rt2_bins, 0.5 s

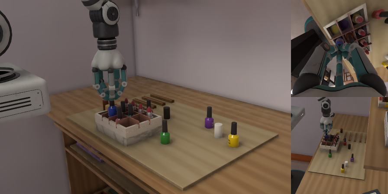R 409 59 999, -1 0 -100, 21 -98 0, 10, tips 0 -13 146, 12 -4 145, 8 10 146, -8 10 146, -13 -4 145. Base. Camera -30 -739 1270, 56 78 -30, 80 -59 -5

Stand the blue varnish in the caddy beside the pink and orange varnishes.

0 128 128 105 128 128 128 255 128 129 127 128 128 128 128 128 128 128 128 128 128 128 128 128 128 128
